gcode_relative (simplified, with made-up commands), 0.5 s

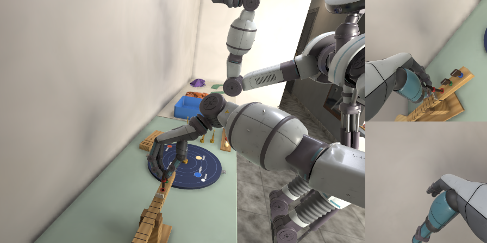R 704 -168 790, 76 65 -6, 65 -76 5, 119, tips 21 -14 152, 30 130 154, 6 130 155. L 631 472 203, 3 42 -91, -100 -3 -5, 2, tips 21 -47 152, 33 -69 154, 9 -70 154. Base. Camera 484 996 624, 18 -90 -41, -97 -24 10

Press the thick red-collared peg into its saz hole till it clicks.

T2 G91 G1 X0.7 Y-0.6 Z-10.5 A0.0 B0.0 C1.0 S0.0
